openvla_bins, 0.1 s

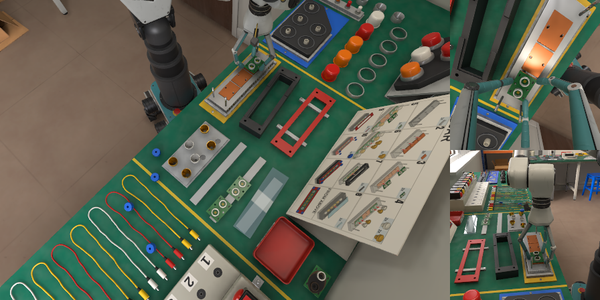R 93 -299 823, 1 36 93, -76 -60 24, 58, tips 0 -37 199, 30 18 199, -29 18 199. Base. Camera 1483, -1 -36 -93

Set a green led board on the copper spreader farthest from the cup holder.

128 128 128 128 128 128 98 128 126 128 130 129 128 126 129 128 128 128 128
